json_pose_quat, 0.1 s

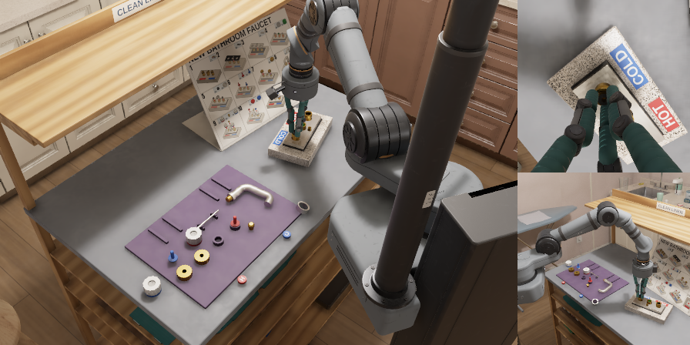R 631 50 82, 0 0 -100, 61 79 0, 14. Base. Camera -472 540 1072, 68 -23 -70, -32 -95 0
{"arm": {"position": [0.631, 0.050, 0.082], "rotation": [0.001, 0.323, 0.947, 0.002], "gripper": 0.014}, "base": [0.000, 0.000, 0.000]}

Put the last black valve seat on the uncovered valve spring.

{"arm": {"gripper": 0.029}}
